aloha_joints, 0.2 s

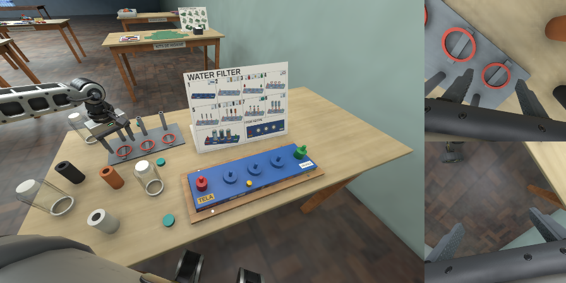R joints 138 90 -119 112 -83 107 -72, 329 -431 228, 1 0 -100, 100 9 1, 110. L joints 84 79 -97 96 -92 78 -98, 397 446 62, 0 0 -100, -90 43 0, 72. Torso joints 350. Base. Head 15 46. Camera 118 21 465, 67 18 -72, 26 -97 0
[1.475, 1.386, -1.698, 1.683, -1.614, 1.355, -1.707, 0.65, 2.406, 1.577, -2.081, 1.955, -1.447, 1.865, -1.258, 1.00, 0.350, 0.000, 0.000, 0.000, 0.259, 0.800]

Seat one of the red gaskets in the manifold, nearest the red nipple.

[1.458, 1.388, -1.700, 1.639, -1.607, 1.334, -1.748, 0.65, 2.406, 1.577, -2.082, 1.955, -1.448, 1.865, -1.258, 1.00, 0.350, 0.000, 0.000, 0.000, 0.258, 0.799]
